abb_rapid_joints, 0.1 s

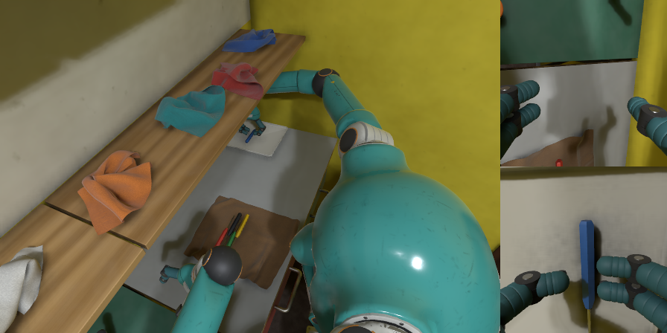R joints 47 87 -41 70 94 -78 5, 445 -603 845, 1 0 -100, 98 -19 0, 21, tips 0 -20 129, 12 18 130, -12 18 131. L joints 78 55 -57 139 -131 102 80, 437 123 951, 57 0 -82, 80 -20 56, 79, tips 0 49 145, 12 -47 147, -12 -48 147. Torso joints 451. Base. Camera 155 351 1659, 22 -67 -71, -97 -24 -7
T_ROB_R: MoveAbsJ [46.8,87.4,-40.8,69.8,93.8,-78.1,5.3], vmax, fine, tool0;
T_ROB_R: g_MoveTo 21.4;
T_ROB_R: Set_thumb [0.0,-20.1,129.1];
T_ROB_R: Set_index [11.5,18.4,130.5];
T_ROB_R: Set_middle [-11.5,18.3,130.5];
T_ROB_L: MoveAbsJ [78.4,54.9,-57.1,138.9,-131.1,102.2,79.9], vmax, fine, tool0;
T_ROB_L: g_MoveTo 79.0;
T_ROB_L: Set_thumb [0.0,48.7,145.3];
T_ROB_L: Set_index [11.5,-47.2,146.9];
T_ROB_L: Set_middle [-11.5,-47.6,147.0];
Set_torso [451.3];
Set_base [0.0,0.0,0.0];

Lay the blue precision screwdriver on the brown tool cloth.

T_ROB_R: MoveAbsJ [47.7,86.5,-41.0,68.8,93.1,-78.6,5.2], vmax, fine, tool0;
T_ROB_R: g_MoveTo 21.8;
T_ROB_R: Set_thumb [0.0,-19.9,129.1];
T_ROB_R: Set_index [11.5,18.3,130.7];
T_ROB_R: Set_middle [-11.5,18.2,130.8];
T_ROB_L: g_MoveTo 79.4;
T_ROB_L: Set_thumb [0.0,48.8,145.3];
T_ROB_L: Set_index [11.5,-47.5,146.9];
T_ROB_L: Set_middle [-11.5,-47.9,146.9];
